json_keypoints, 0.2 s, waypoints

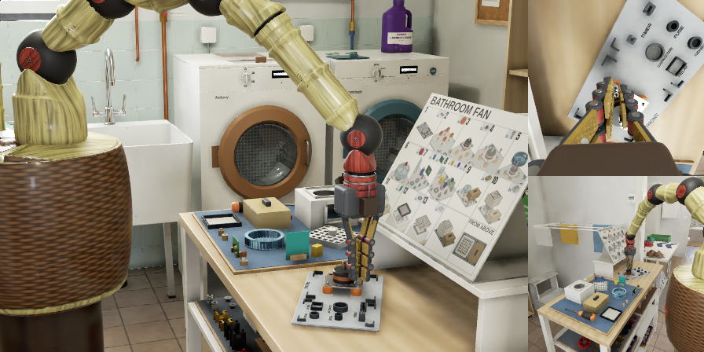R 410 -609 62, 0 -1 -100, -96 27 -1, 8. Base. Camera -640 -1631 616, 60 76 -24, 78 -62 0
{"arm": {"points": [409.6, -607.8, 182.3, 423.4, -612.4, 62.4, 396.7, -604.9, 62.2]}, "base": [0.0, 0.0, 0.000]}

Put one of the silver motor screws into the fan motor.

{"arm": {"points": [409.8, -607.8, 177.1, 423.1, -612.3, 57.2, 397.6, -605.1, 57.0]}}
